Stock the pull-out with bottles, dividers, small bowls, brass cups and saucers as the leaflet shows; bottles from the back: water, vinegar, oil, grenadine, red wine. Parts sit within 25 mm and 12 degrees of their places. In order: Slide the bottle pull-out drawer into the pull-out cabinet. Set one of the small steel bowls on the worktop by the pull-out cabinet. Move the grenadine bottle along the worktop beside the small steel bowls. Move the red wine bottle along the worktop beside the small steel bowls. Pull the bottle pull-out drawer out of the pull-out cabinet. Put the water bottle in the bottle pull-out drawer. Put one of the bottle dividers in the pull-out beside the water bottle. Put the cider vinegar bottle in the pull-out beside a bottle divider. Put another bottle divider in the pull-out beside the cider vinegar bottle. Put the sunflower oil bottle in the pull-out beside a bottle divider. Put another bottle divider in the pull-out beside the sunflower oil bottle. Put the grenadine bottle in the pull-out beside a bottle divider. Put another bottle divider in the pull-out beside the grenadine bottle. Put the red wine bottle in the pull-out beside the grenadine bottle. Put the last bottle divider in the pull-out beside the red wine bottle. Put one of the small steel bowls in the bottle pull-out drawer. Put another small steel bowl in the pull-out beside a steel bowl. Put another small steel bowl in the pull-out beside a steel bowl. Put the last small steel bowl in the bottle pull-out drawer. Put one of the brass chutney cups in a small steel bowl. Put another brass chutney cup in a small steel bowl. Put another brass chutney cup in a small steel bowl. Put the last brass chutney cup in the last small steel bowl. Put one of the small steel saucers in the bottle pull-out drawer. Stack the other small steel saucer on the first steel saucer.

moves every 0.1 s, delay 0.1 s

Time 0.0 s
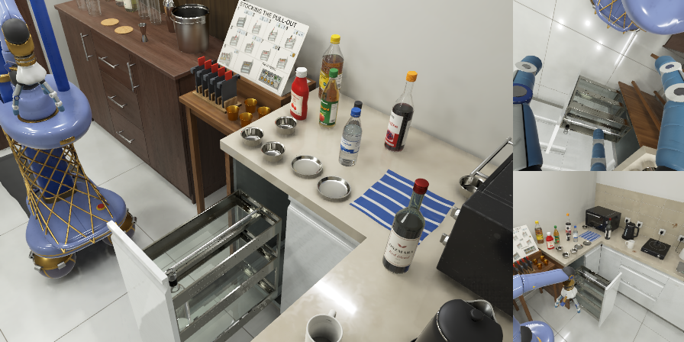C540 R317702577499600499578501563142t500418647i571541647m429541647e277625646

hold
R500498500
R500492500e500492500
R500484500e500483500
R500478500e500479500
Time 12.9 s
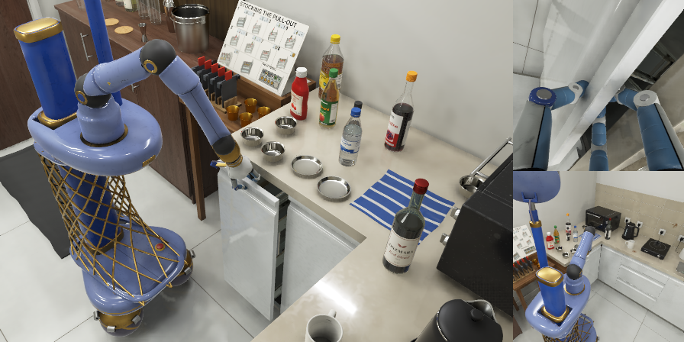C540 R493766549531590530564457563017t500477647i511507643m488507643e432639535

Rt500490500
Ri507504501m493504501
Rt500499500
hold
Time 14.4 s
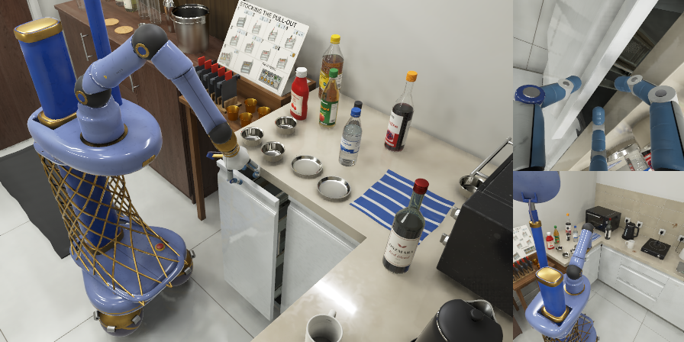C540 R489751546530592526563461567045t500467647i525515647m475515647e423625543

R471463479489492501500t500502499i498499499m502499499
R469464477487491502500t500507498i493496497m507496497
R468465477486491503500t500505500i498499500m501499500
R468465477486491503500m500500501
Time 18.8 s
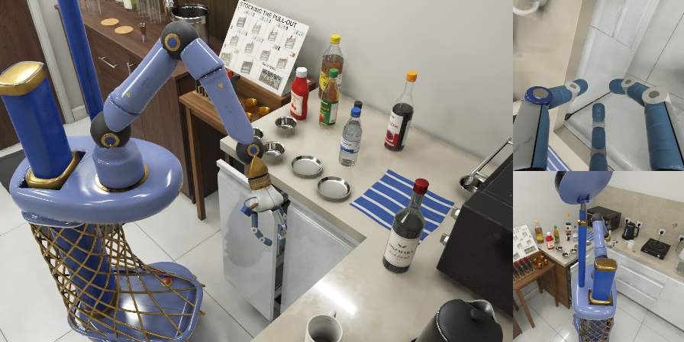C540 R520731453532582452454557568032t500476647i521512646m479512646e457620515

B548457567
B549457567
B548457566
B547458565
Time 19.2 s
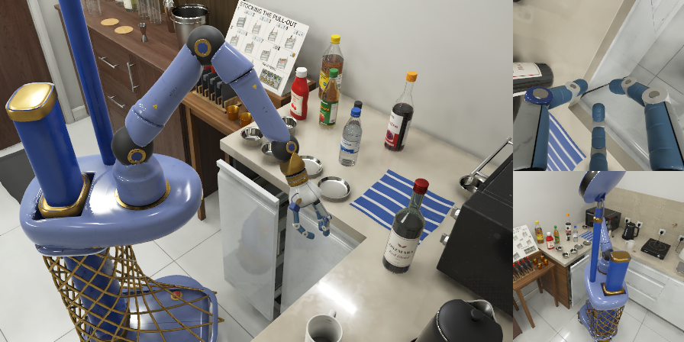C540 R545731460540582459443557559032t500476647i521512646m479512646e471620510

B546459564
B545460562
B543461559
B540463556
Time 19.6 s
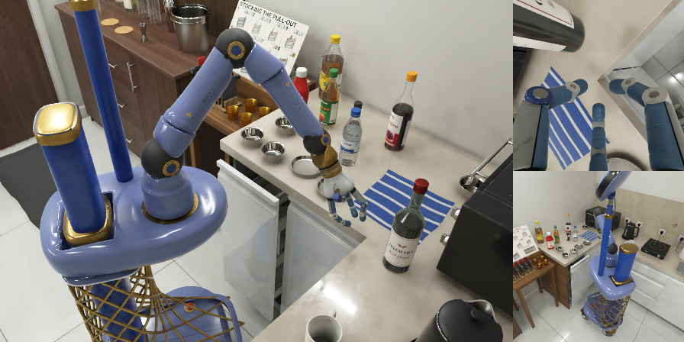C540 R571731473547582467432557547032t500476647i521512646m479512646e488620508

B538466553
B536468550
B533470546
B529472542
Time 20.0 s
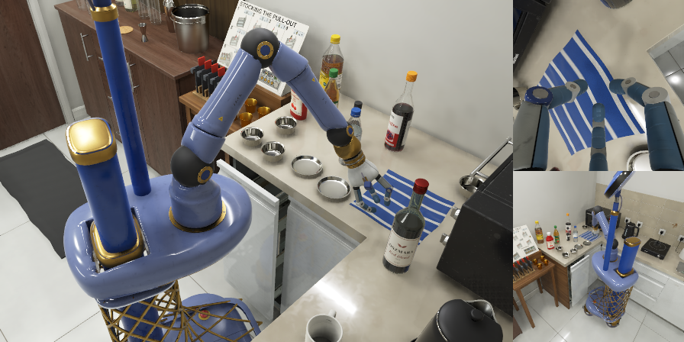C540 R593731489552582477425557533032t500476647i521512646m479512646e506620508

B526475537
B523478532
B519482528
B515485523
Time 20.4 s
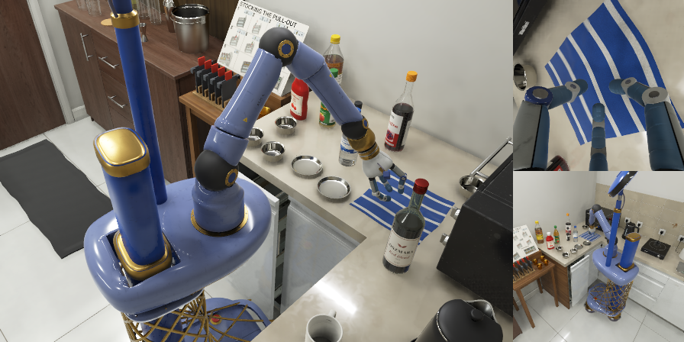C540 R603731499554582482422557526032t500476647i521512646m479512646e513620509

B512489517
B508492511
B504496506
hold
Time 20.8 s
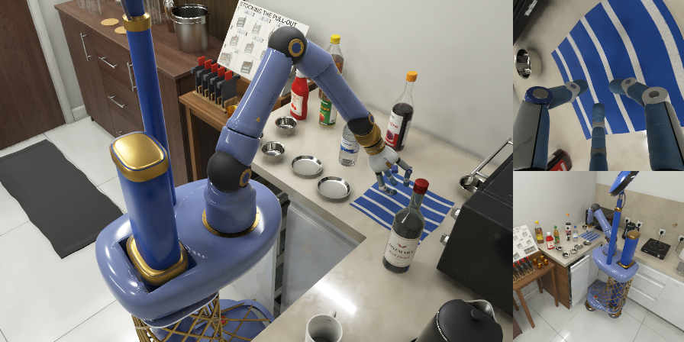C540 R608731506555582485421557521032t500476647i521512646m479512646e518620511

hold
hold
hold
R505499501
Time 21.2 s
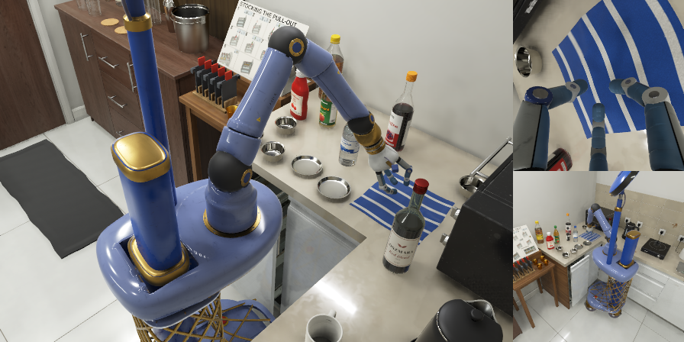C540 R608731506555582485421557521032t500476647i521512646m479512646e518620511

R512499503
R523499506
R533498509
R543497511
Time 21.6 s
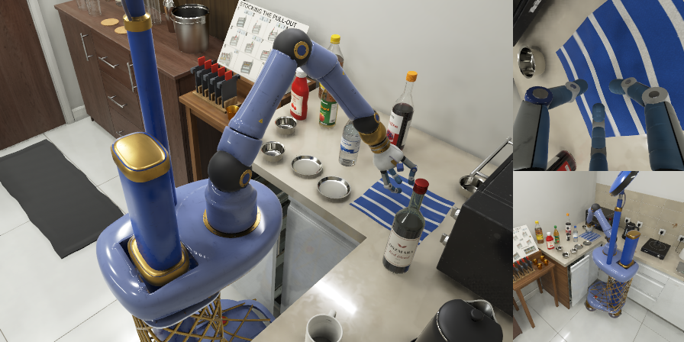C540 R614730508555582485421557521032t500476647i521512646m479512646e522622509

R549496513
R551496514501500500500
R551496514
R552497514501500499500
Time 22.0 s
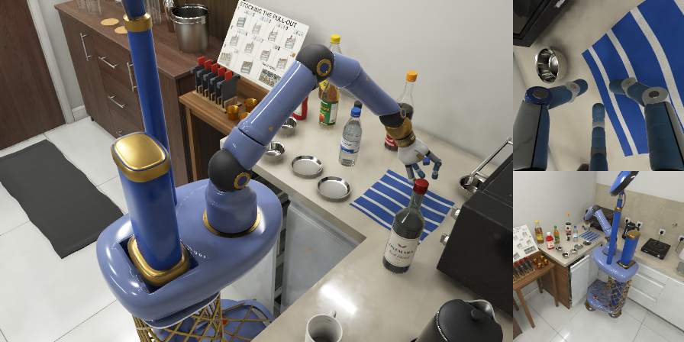C540 R634729513555582484421557522032t500476647i521512646m479512646e537630504

R551497514
R545500513500500499500
R537504510
R525507507
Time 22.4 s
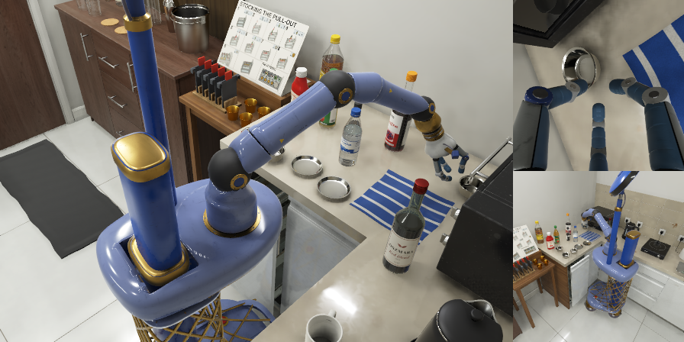C540 R656728518554583484421556522032t500476647i521512646m479512646e551648502

R514507504
R506504502
hold
hold
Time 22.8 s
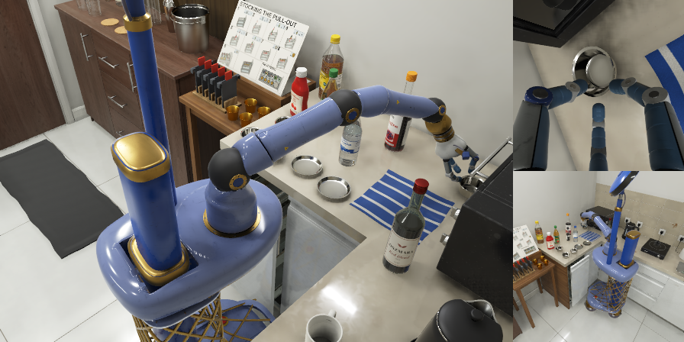C540 R663730520555582484421557522032t500476647i521512646m479512646e556659502

hold
hold
R501505499
R501510499
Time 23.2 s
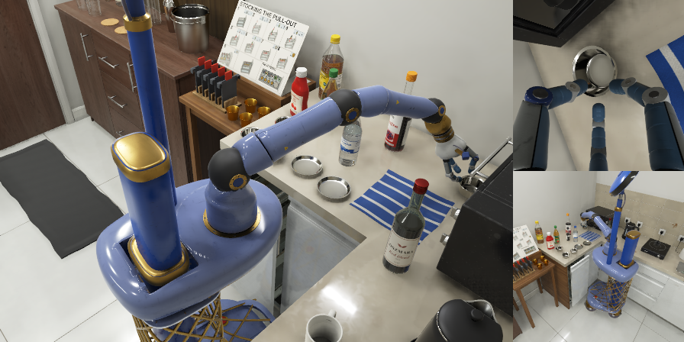C540 R664731520555582484421557522032t500476647i521512646m479512646e556659502

R501516498
R501520498t500503500i498499500m502499500
R501520498t500505500i496498500m504498500
R500515500t500505500
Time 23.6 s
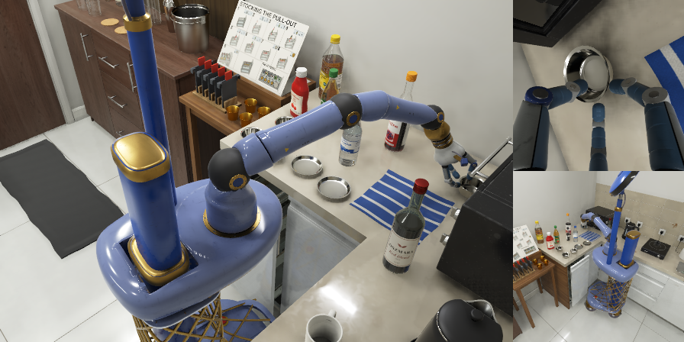C540 R664737519555582484421557522031t500477647i521512646m480512646e557662502

R499508500t500505500i496498500m504498500
R500502500t500505500i496497500m504498500
Rt500505500i496497500m504498500
Rt500505500i496497500m504497500
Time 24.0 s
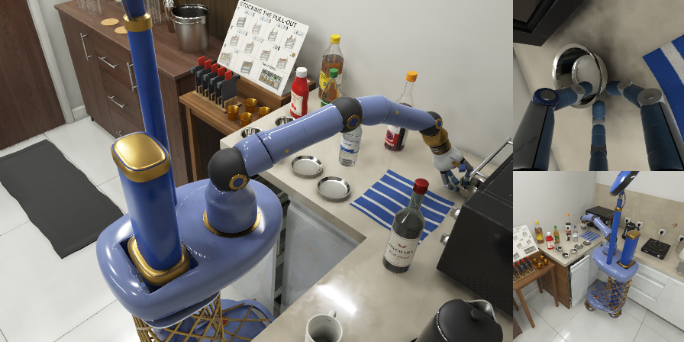C540 R664741519555582484421557522018t500484647i515509647m485509646e557665502

Rt500505500i496498500m504497500
Rt500505500i496498500m504497500
Rt500505500i495498500m504497500
Rt500500499i495497500m500500499
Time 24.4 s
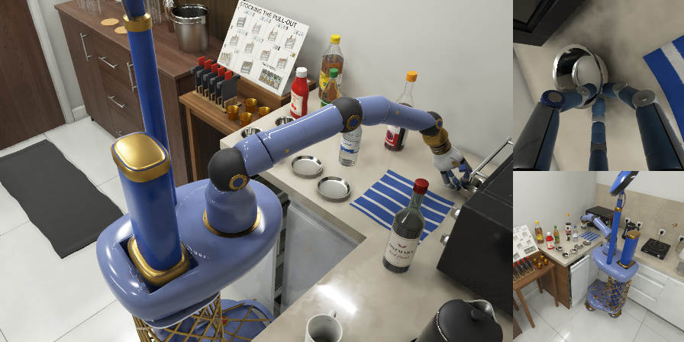C540 R664741519555582484421557522009t500489647i511507647m488507647e557665502

R500499500t500504497i496497497m505497497
R500495500t500508495i492494494m509494494
R499488500t500512494i491493493m512492493
R497478502501500501500i493494495
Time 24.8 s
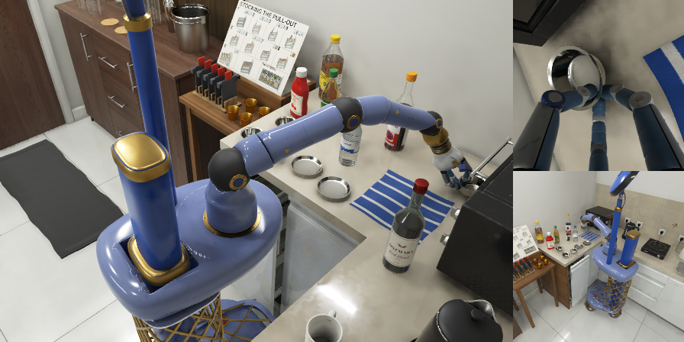C540 R664741519555582484421557522003t500490646i507505645m491506646e557664502

R492470504i494494496m508494495
R484465508500500502500
R475464513500500503500i495493496m507493495
R467467518
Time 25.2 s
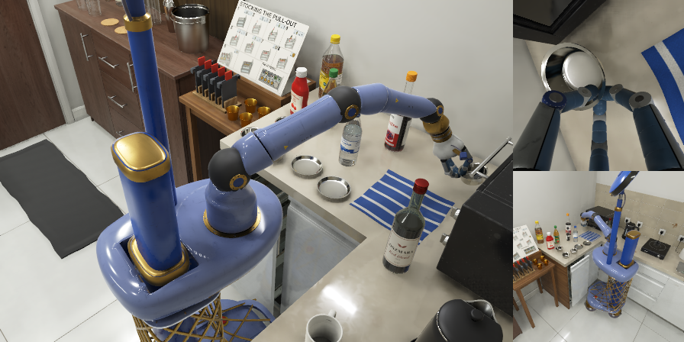C540 R659727522553583485420556523001t500491646i506505645m494506645e552650502

R461470521500500502500e472462511
R458471522500501503500e470465510
R458472522501501503500e471469507
R458473522500500503500
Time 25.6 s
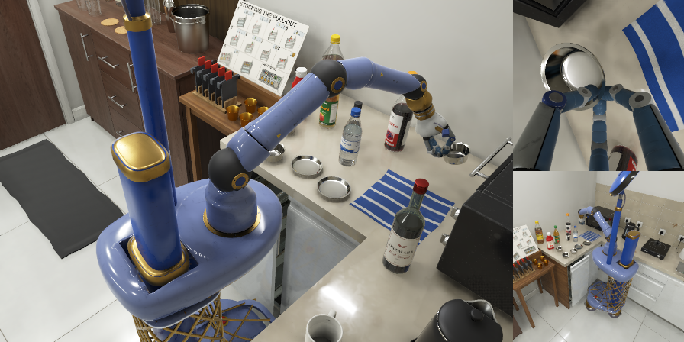C540 R644715530552584486419554523001t500491646i506505645m494506644e542638506

R458472522500500503500i496493496m507492494
R458472523
R458473523500500503500
R458474524
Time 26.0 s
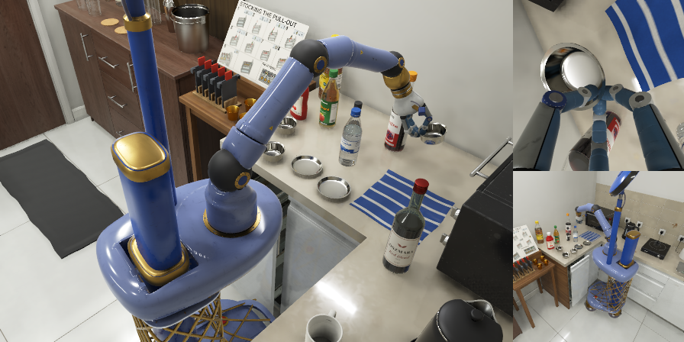C540 R624702542549586487417551523001t500491646i506505645m494505644e527624507

R458475525500501502500
R457477527500501502500
R458478528500500503500i497492497m506491495
R458478527
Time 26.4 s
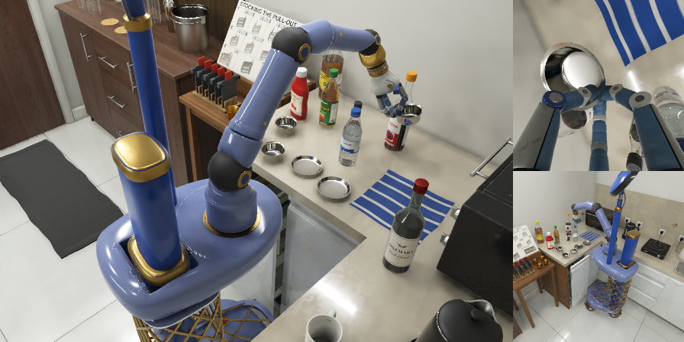C540 R608692552548587487416549524001t500491646i506505645m494505644e519619508

R458478527500500502500
R457482527
R456487527500500502500
R455496526500500502500
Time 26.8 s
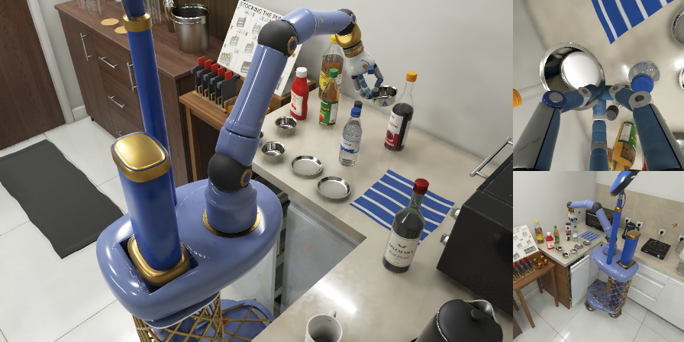C540 R589683564546588488415547524001t500490646i507504645m494505644e511616509

R454503524500501502500
R454509523500501502500i498493497m506491494
R454514522500500503500
R456517521
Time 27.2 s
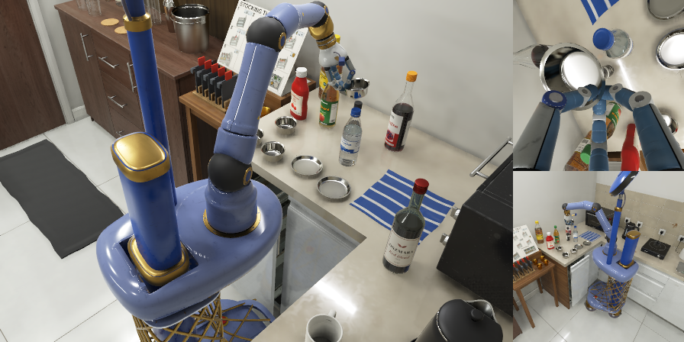C540 R567685576543589488414545525001t500490646i507504645m494505644e503616513

R459521519501500502500
R468529514501500503500
R479536510
R490544505501500502500
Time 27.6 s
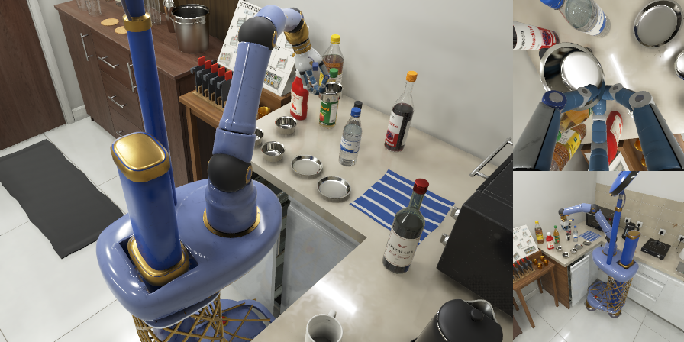C540 R552694583540591489413542525001t500490646i507504645m494505644e500617517

R496550501501500503500i499493498m506490495
R500553500
R501553500501500502500e504516517
R500551500501500502500e503517517
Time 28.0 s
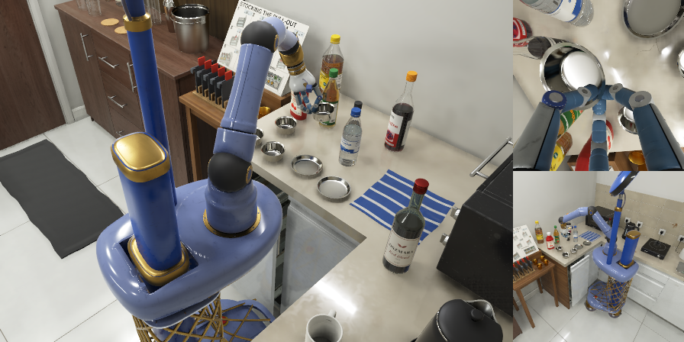C540 R549715585538592489412539525001t500490646i507504645m494505644e501623523

R500546499501500502500
R500538499
R500530499
R500520499
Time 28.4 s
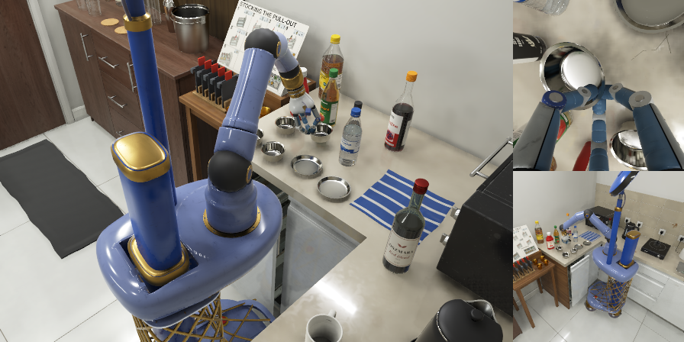C540 R549736585535593489411537526001t500490646i507504645m494505644e503630530

R500511500
R500504500
hold
hold
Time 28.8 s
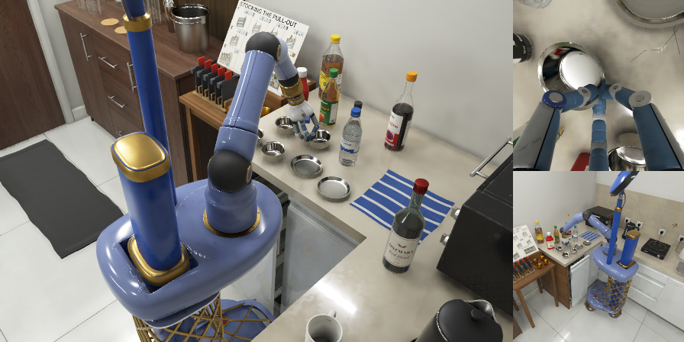C540 R549742585535593490410537525001t500490646i508504645m494504644e504633533

Rt500508496i498495498m504494496
Rt500503499i499498500m501498499
Rt500499500i501500500m499500500
Rt500499500i501501500m499501500
Rt500499500i502501500m498501500
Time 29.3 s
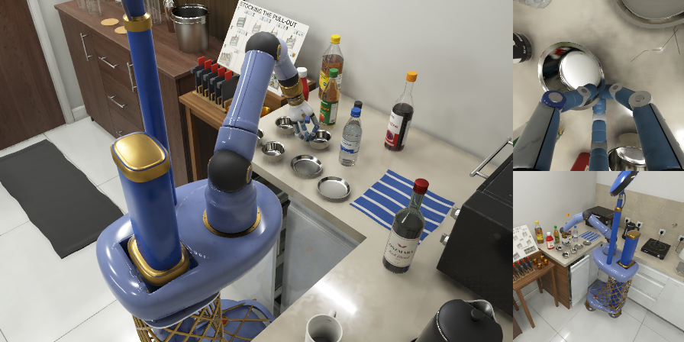C540 R549742585535593490410537525003t500488647i508504645m494505644e504633533

Rt500498499i503501500m498501500
Rt500496499i504502500m496502500
Ri503501500m497501500
Ri502502500m497501501
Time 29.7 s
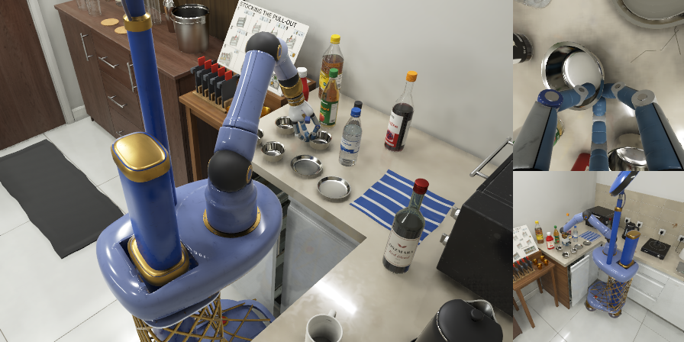C540 R549742585535593490410537525008t500486646i511506645m492506644e504633533

Ri502502501m496501502
Ri502502501
Rm497501501
hold
Rt500499501
hold
R500499500
R500495500
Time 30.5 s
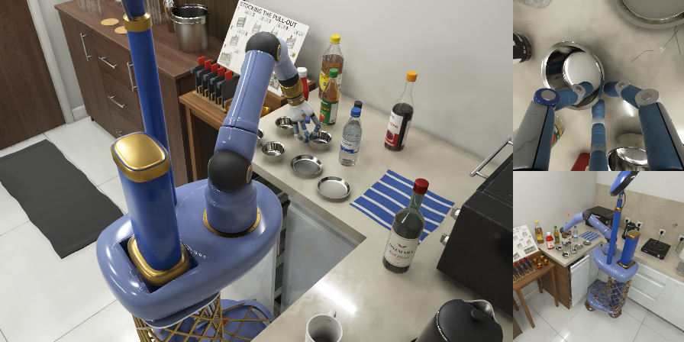C540 R549742585535593490410537525017t500483647i514508646m486508646e504633533

R499490500
R498482500501501501500
R498475500502503500500t500498499i503502500m497502500
R501469500504506500500t500492499i508504500m492504500
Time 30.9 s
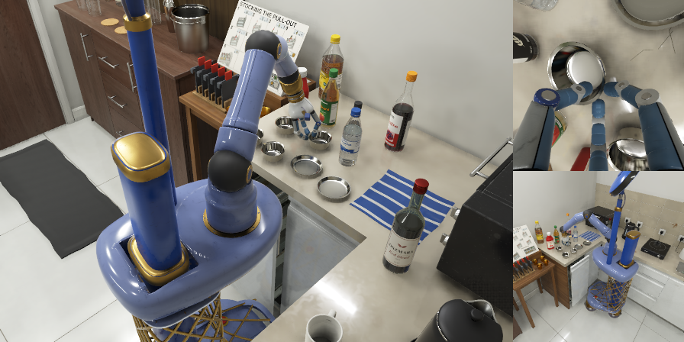C540 R549736585535593491411536527017t500483647i514508646m486508646e503629529

R504467500507509500500t500487500i512507501m488507501
R510469498508512500500t500486500i513507500m488507500
R515472496509514500500i509505500
R519474496510515500500t500496500
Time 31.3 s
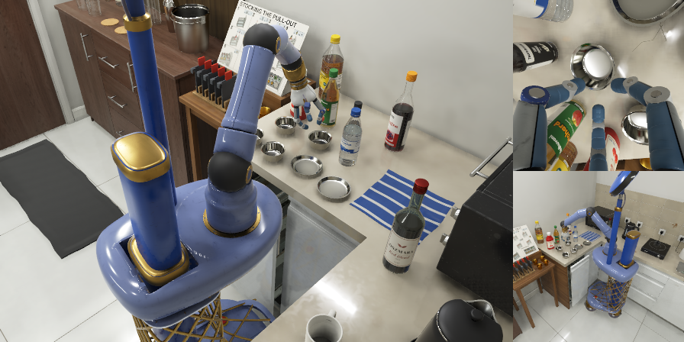C540 R551724585534594495415533541042t500470647i525514647m475514647e503624524

R521475496510516500500
R522476496510516500500
R521475496510515500500
R521475495510515501500
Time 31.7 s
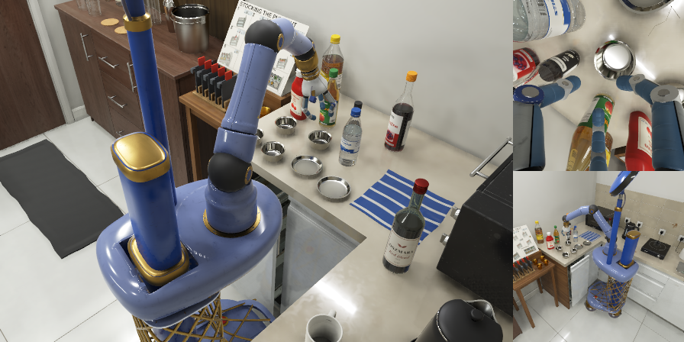C540 R559713583534594501428525565051t500466647i530517646m471517646e504619518

R521475495510515501500
R521476496510515502500
R521475497511515502500
R521475496510516502500
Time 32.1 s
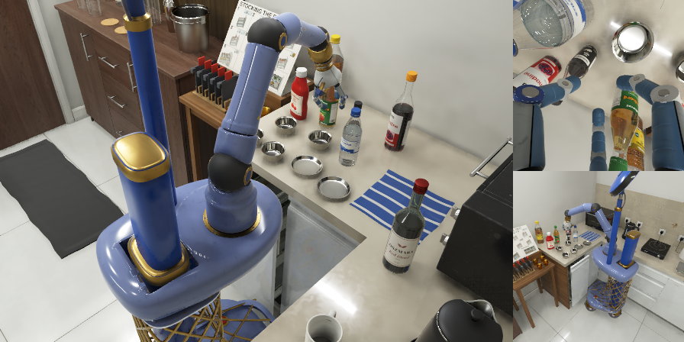C540 R568702581533594508445512582051t500466647i530517646m471517646e506616512

R521475495510515502500
R521476495510515503500
R521476496510515503500
R520478496510515503500
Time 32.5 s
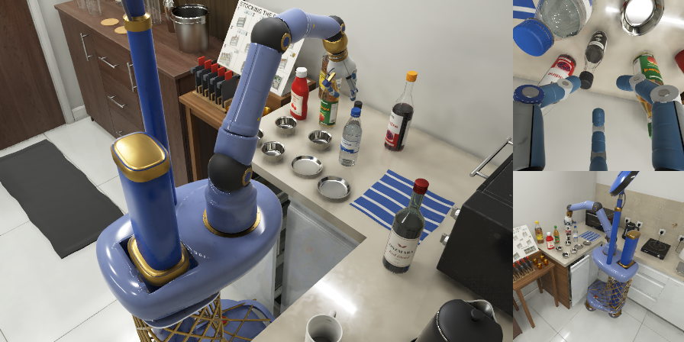C540 R578691579533593515466497594051t500466647i530517646m471517646e508614508

R519481496510515503500
R517484496510515504500
R516487496509515504500
R516488496509515504500
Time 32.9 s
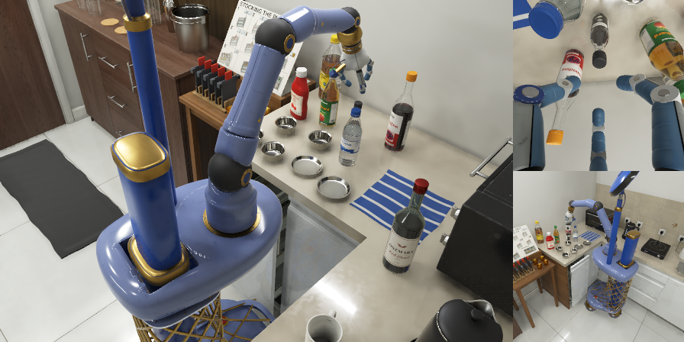C540 R586682578532592522489481598051t500466647i530517646m471517646e510614506

R517488496509515504500
R520486495510515505500
R524483495510515505500
R529480494510515505500
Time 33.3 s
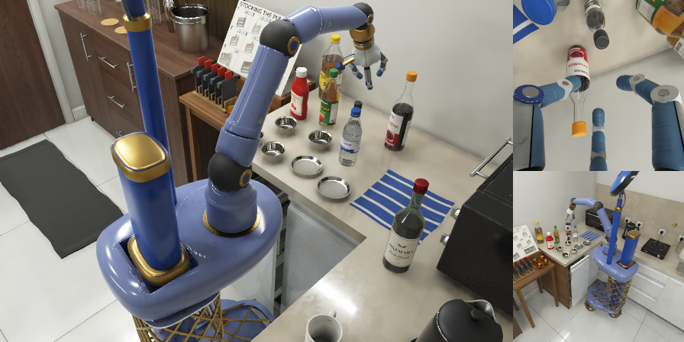C540 R594677576532591527513467594051t500466647i530517646m471517646e513614505

R533478493510514505500
R535477492511514506500
R535477493511514506500
R531482494509512505500
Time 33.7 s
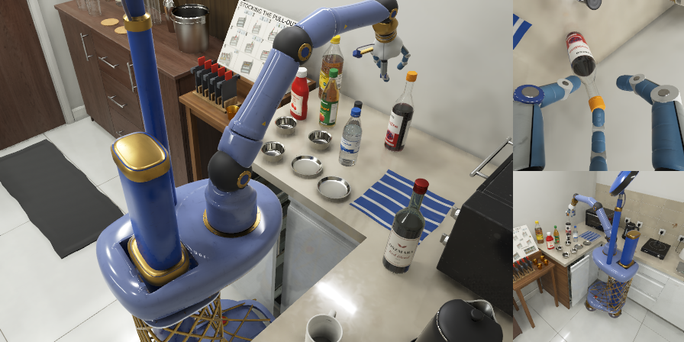C540 R607667573531589534537456582051t500466647i530517646m471517646e522619505

R526489495507509504500
R518497497505506503500
R510502498503504501500
R504502499502502500500
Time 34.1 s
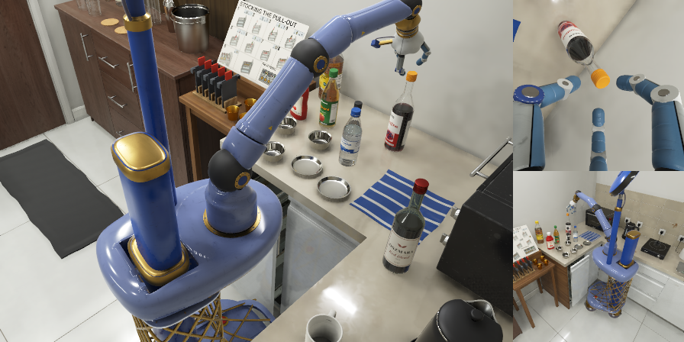C540 R619662570530587539551451570051t500466647i530517646m471517646e532627505

hold
hold
hold
R502505502
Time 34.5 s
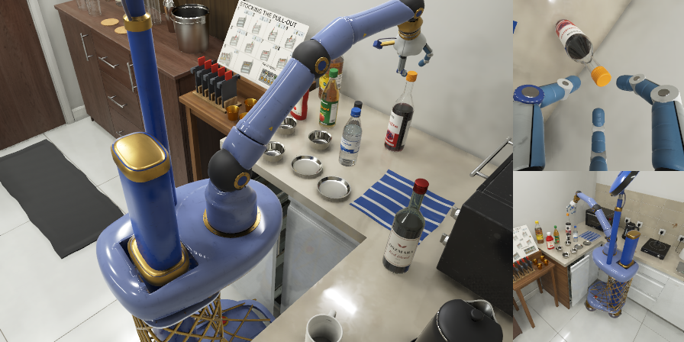C540 R620662570531586540553450568051t500466647i530517646m471517646e532627505

R504510505
R507517508
R509521510
R509521510
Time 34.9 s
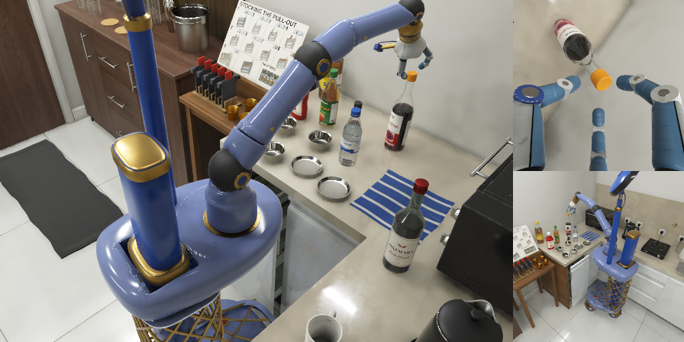C540 R622668573531587540553450569051t500466647i530517646m471517646e535631507

R508520508t500503500i498499500m502499500
R506517507t500508500i493496500m507496500
R505513506t500512500i490494500m510495500
R502508504t500512500i490494500m510494500
